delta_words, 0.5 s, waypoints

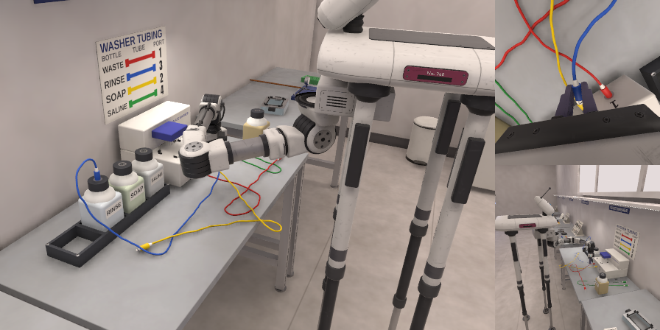R -107 721 1465, 0 100 0, -76 0 -65, 16. Base. Camera 823, 2 45 89, 100 -4 0

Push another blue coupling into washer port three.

R right 9 up 10 away 92 ccw 23 close 16 B500500500
